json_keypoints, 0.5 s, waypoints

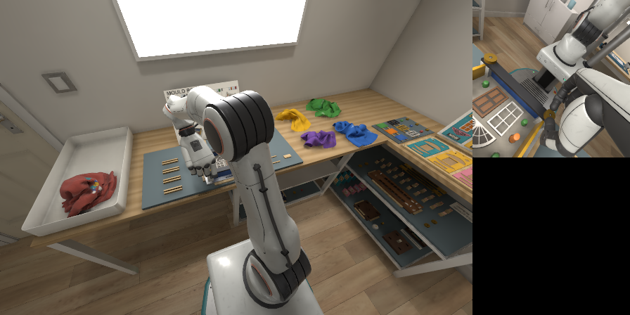R 479 96 84, 1 -2 -100, -97 -22 0, 7, tips 24 46 154, 25 85 156, 9 64 89, -14 60 79, -31 59 73. Base. Camera 16 131 669, 64 -23 -74, -34 -94 0
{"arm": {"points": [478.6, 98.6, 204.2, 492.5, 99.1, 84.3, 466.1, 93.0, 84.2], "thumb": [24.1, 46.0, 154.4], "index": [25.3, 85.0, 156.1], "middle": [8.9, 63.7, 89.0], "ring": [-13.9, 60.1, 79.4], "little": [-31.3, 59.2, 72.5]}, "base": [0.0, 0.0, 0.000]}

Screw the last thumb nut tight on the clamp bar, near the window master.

{"arm": {"points": [480.0, 95.6, 201.9, 495.0, 96.1, 81.9, 464.6, 94.7, 81.9], "thumb": [24.3, 43.2, 154.2], "index": [24.4, 87.1, 155.9], "middle": [8.9, 63.7, 88.9], "ring": [-14.1, 60.4, 79.1], "little": [-30.4, 59.2, 73.0]}, "base": [-0.1, 0.0, 0.000]}
